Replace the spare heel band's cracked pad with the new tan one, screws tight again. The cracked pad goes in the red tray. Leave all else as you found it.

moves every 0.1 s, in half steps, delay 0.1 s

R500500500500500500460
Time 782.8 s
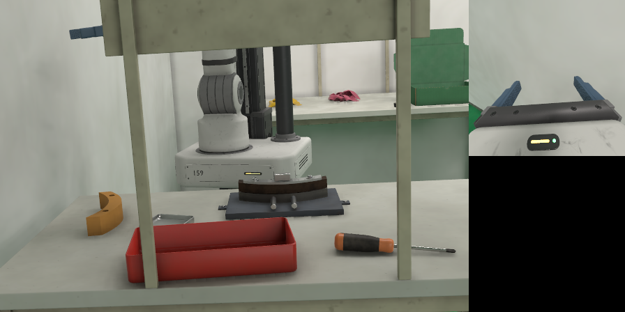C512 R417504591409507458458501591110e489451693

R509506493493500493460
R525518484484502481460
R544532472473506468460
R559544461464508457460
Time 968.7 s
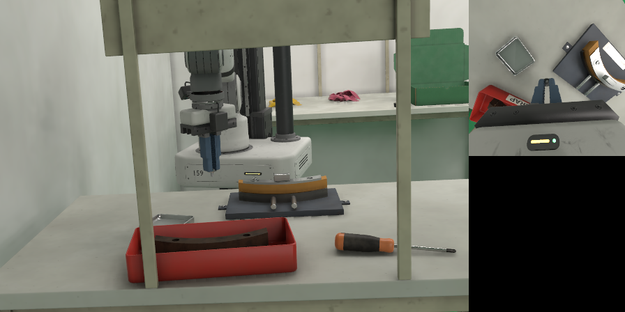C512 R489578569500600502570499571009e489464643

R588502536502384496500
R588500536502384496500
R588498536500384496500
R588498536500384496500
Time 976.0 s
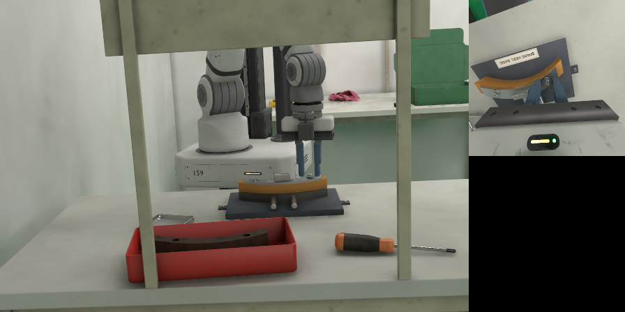C512 R540590591500600500599500488024e511464649

R500500500500370500500
R500500500500372500500
R500498500502372500500
R500500500502370500500
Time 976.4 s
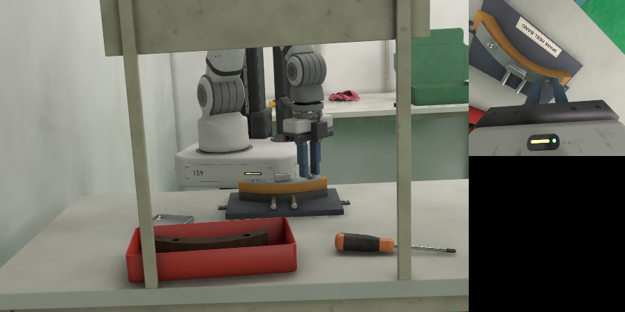C512 R540590591500600500572500570024e511464649

R500500500500370498500
R500500500500370498500
R500498500500370500500
R500498500500370500500
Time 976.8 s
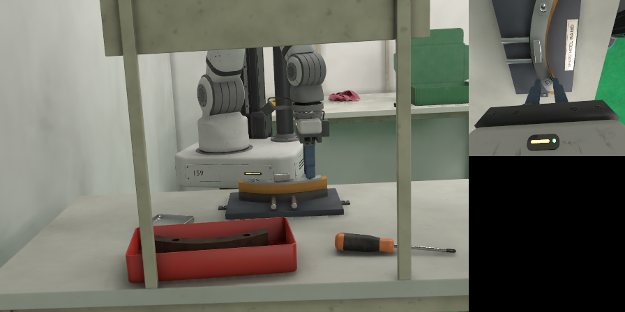C512 R540590591500600500490500599024e511464649

R500500500500370500500
R500500500502372500500
R500500500502372500500
R500500500502370498500
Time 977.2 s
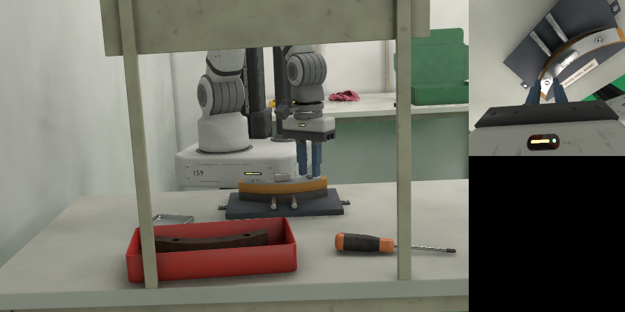C512 R540589591500600500416500554024e511464649

R500500502500396498500
R500500500500444498500
R500498500500484500500
hold
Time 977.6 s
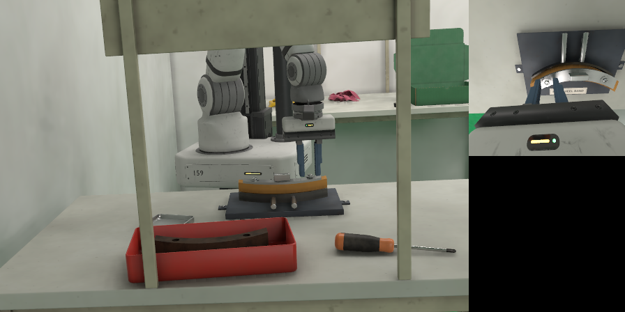C512 R540590591500600500400500499024e511464649

hold
R500500500500500500476
hold
hold
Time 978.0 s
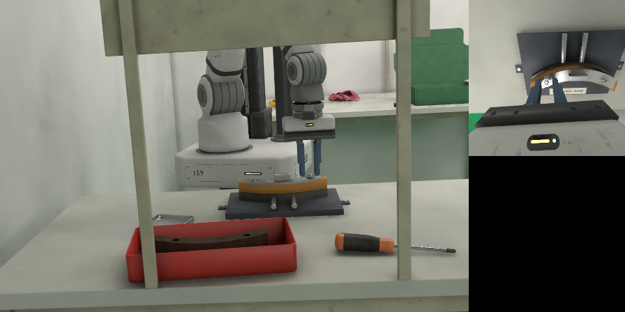C512 R540589591500600500400500499017e511464649

hold
hold
hold
R498500500500508500500
R498500500500550500500
